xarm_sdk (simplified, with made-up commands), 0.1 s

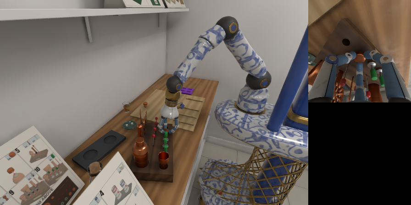R 377 390 77, 8 10 -99, -70 71 2, 23, tips 0 -18 146, 17 10 146, -18 10 146. Base. Camera 44 969 616, 50 -71 -49, -82 -57 -1
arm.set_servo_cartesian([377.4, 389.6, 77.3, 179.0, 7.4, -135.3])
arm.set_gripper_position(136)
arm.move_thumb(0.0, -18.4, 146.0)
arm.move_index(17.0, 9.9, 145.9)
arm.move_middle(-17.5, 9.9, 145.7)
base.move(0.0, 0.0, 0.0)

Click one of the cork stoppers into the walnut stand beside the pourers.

arm.set_servo_cartesian([377.8, 388.8, 63.5, 179.0, 7.4, -135.3])
arm.set_gripper_position(47)
arm.move_thumb(0.0, 3.1, 134.1)
arm.move_index(-8.5, -4.9, 129.1)
arm.move_middle(8.1, -5.6, 128.2)
base.move(0.0, 0.1, 0.0)
